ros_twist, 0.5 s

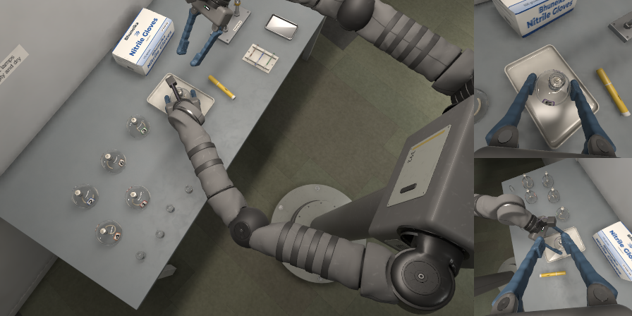R 744 -32 249, 16 66 -74, 97 -24 0, 37. L 780 6 26, 47 -47 -74, -71 -71 0, 73. Camera 396 393 1036, 11 -28 -95, -87 -49 4

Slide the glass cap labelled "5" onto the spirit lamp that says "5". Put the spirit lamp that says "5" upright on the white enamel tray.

right_twist: {linear: {x: 0.000, y: 0.000, z: 0.000}, angular: {x: 0.00, y: 0.00, z: 0.00}}
right_gripper: {position: 0.037}
left_twist: {linear: {x: -0.001, y: 0.001, z: 0.001}, angular: {x: -0.01, y: 0.00, z: 0.00}}
left_gripper: {position: 0.092}
